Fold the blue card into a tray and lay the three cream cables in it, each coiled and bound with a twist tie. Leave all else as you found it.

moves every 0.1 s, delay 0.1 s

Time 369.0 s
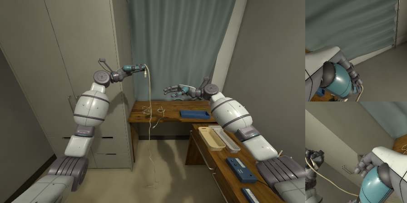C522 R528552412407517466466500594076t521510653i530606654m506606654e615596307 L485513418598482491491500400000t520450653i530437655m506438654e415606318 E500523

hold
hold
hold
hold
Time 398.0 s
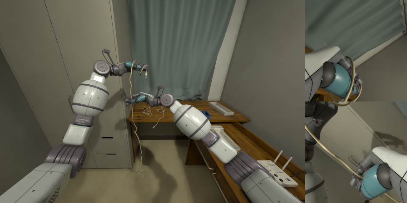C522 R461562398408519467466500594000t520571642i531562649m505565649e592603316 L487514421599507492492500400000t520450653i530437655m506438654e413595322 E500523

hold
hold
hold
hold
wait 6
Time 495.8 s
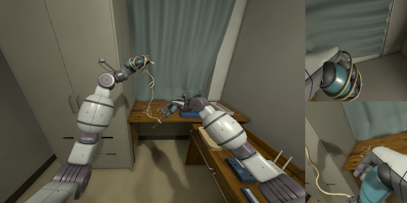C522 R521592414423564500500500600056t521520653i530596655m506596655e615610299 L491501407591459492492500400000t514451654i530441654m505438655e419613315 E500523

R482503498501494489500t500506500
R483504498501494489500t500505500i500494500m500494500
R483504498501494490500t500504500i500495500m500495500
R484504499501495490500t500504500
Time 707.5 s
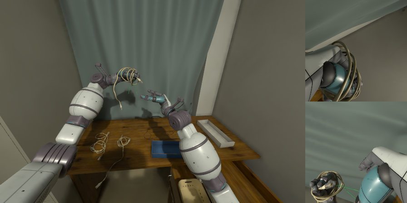C522 R491549400408470526525506597083t521487652i521626654m509554593e579642288 L475521402576486437436500423000t514450654i530441654m506436655e405592321 E500523

R498516491486479520500t500514501i500494500e529496493 L500510501500496500500
R497517490485477522500t500511500i500493499e539490496 L500510501500495500500
R496516491484478522500t500510500i500492499e541485499 L500510501500495500500
R496515492483479521500t500510499i500491499e520495496 L499509501500495500500
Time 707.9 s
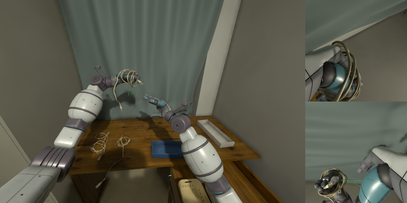C522 R490553396412453512501523597064t521501653i522616655m509554593e587642285 L475524403579486440440500420000t514450654i530441654m506436655e403595319 E500523

R494515492482480520500t500510496i500490496e493509491 L499509500500496500500
R491516492481480520500t501510489i500490491 L498511501499496500500
R490512492479480521500t501507491i500494493 L498509500500496500500
R490512493478481521500t500501496i501496492 L499509501500495500500e492509492
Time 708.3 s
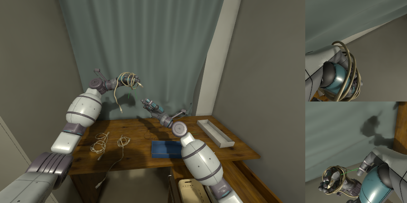C522 R488559392431428502459542581042t522515649i522601651m509554593e587644282 L475529403583486446446500416000t514450654i530441654m506436655e401600315 E500523

R489512494477483520500t500501497i501497495 L500510500500495500500e492509491
R489511496476484519500t501505492i502495492 L500510501500495500500e493510492
R488509497475484518500t501503495i501499497 L499509500500495500500e495510492
R487511499474485518500t500500498i500501500 L500511501500496500500e496510492
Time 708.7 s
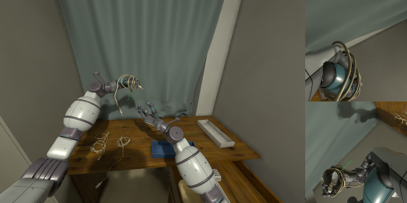C522 R485563390453413515428547551035t523519642i523595642m509554593e578650277 L474533404587486452452500412000t514450654i530441654m506436655e398604312 E500523

R486507500474487517500 L500509501500496500500
R486508501473488517500 L500511501500495500500
R486507502471488516500 L499511501500495500500
R484505504470489515500 L499509500500496500500
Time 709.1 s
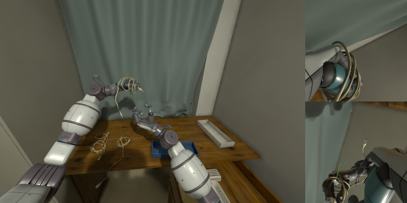C522 R481566391469413537411541522035t523520640i523596641m509554593e577650276 L474537405589486457457500410000t514450654i530441654m506436655e396608309 E500523

R484503506470490514500 L499509501500496500500
R485504507469491514500 L500510501500495500500
R486504508468492513500e544444543 L500511501500495500500
R487503510468493511500 L500509500500495500500
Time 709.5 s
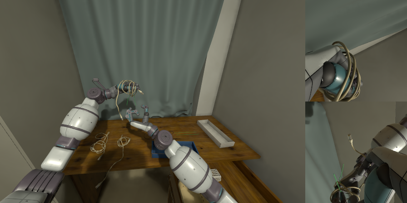C522 R474569394481433572402519491035t523520640i523596642m509554593e591638288 L474541405592486464464500407000t514450654i530441654m506436655e394611305 E500523

R486503511467494510500 L500510500500496500500
R487501512467495510500 L499510501500495500500
R490501510474496508500 L499508501
R496501505486497504500 L499504500500498500500
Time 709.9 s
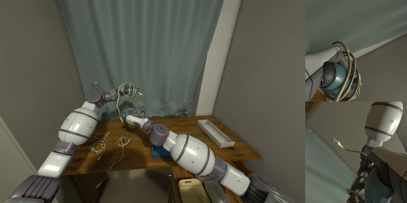C522 R468572400483469594402494480035t523520640i523596642m509554593e602615304 L474545406594486470470500405000t514450654i530441654m506436655e393615302 E500523

R499500501
hold
hold
L500500500
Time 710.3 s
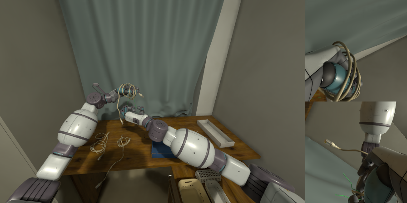C522 R467572401481480596403488479035t523520640i523596642m509554593e603609307 L474546406595486472472500404000t514450654i530441654m506436655e393616301 E500523

R499500500
R498499500 L499501501
hold
hold
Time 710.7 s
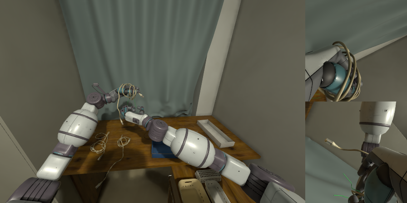C522 R467572401481480596403488478035t523520640i523596642m509554593e603609307 L474546406595486472472500404000t514450654i530441654m506436655e393616301 E500523

hold
hold
hold
hold
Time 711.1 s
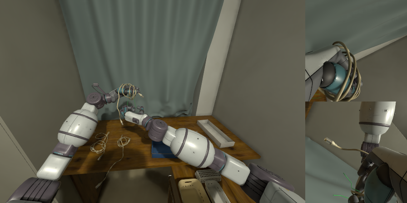C522 R467572401481480596403488478035t523520640i523596642m509554593e603609307 L474547406595486472472500404000t514450654i530441654m506436655e393616301 E500523

hold
R498501506
R496501512
R496501515
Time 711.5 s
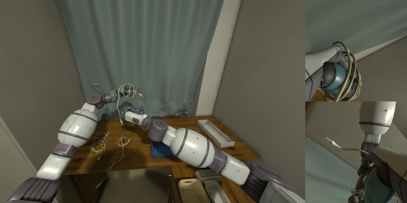C522 R466572402481480596403488478035t523520640i523596642m509554593e602609308 L474547406595486472472500404000t514450654i530441654m506436655e393616301 E500523

R496500514
R497500512
R497498511
R498498510
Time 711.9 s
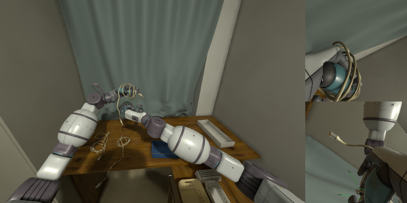C522 R465572407481480596403488478035t523520640i523596642m509554593e599609309 L474547406595486472472500404000t514450654i530441654m506436655e393616301 E500523

R498498510
R499499510
R498498508
R499498505
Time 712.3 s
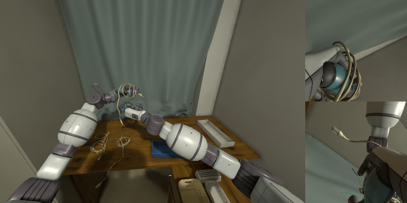C522 R464572412481480596403488478035t523520640i523596642m509554593e597608311 L474547406595486472472500404000t514450654i530441654m506436655e393616301 E500523

hold
R500500500
Rt501502497i501498497
Rt501505493i501495493
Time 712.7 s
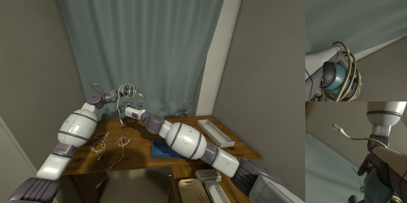C522 R464571414481480596403488478035t523520640i523596642m509554593e596607312 L474547406595486472472500404000t514450654i530441654m506436655e393616301 E500523

hold
Rt501504497i501496497
Rt501503499i501496499
Ri500495500
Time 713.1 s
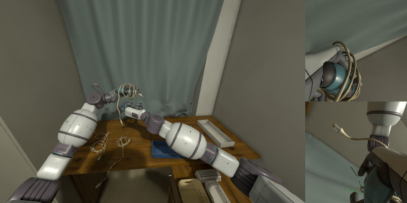C522 R464571414481480596403488478028t524524633i525591635m509554593e596607312 L474547406595486472472500404000t514450654i530441654m506436655e393616301 E500523

Rt500502500i500495500
Rt500503500i501495500
Rt500505500i501495500
Ri501495500
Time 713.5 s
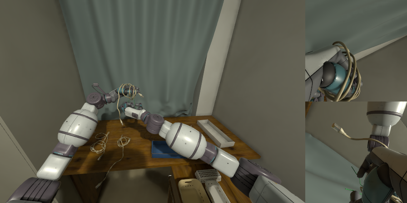C522 R464571414481480596403488478022t524527633i525585635m509554593e596607312 L474547406595486472472500404000t514450654i530441654m506436655e393616301 E500523

Rt500504500i500496501
Rt500503500i500495500
Rt499503500i500495500
Rt500503500i501495500
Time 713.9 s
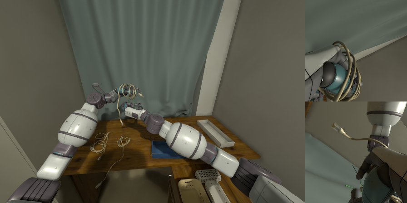C522 R464571414481480596403488478014t524533633i526580636m509554593e596607312 L474547406595486472472500404000t514450654i530441654m506436655e393616301 E500523

Rt500504500i501495500
Rt500504500i501495500
Rt500504500i500495500
Rt500504500i500495500
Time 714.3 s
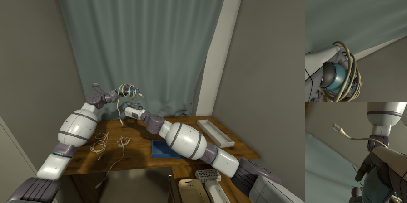C522 R464571414481480596403488478007t524537634i527573635m509554593e596607312 L474547406595486472472500404000t514450654i530441654m506436655e393616301 E500523

Rt500504500i500495500
Rt500504500i501495500
Rt500505500i501495500
Rt500505499i501495499
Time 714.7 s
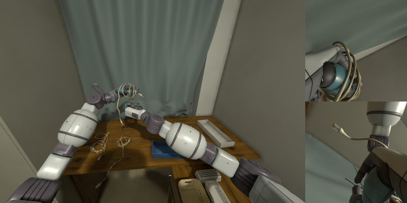C522 R464571414481480596403488478000t524541634i527567636m509554593e596607312 L474547406595486472472500404000t514450654i530441654m506436655e393616301 E500523

Rt500505500i501496499
Rt500505500i500497499
Rt500505500
Rt500505499
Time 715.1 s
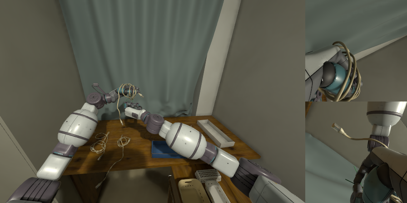C522 R464571414481480596403488478000t524546634i528563635m509554593e596607312 L474547406595486472472500404000t514450654i530441654m506436655e393616301 E500523

Rt500506499
Rt500503498
Rt501506496i501493496m500500497
Rt501510494i502489493m500499496
Rt502511494
Rm500500496
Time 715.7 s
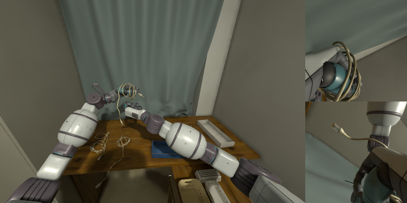C522 R464571414481480596403488478000t524548634i528563635m509554590e596607312 L474547406595486472472500404000t514450654i530441654m506436655e393616301 E500523

Rm500500496
Rm500500496
Rm500500496
Rm500500496
